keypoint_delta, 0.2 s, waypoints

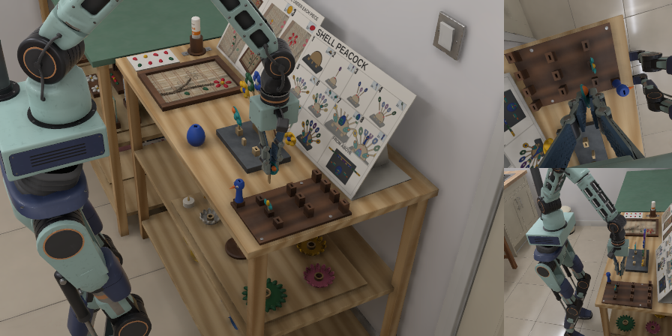R 65 948 1249, -1 100 1, -90 0 -44, 8. Base. Camera 1066, 1 61 79, 100 -2 0

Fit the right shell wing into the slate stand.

R482496594491500500505500507 B500500500
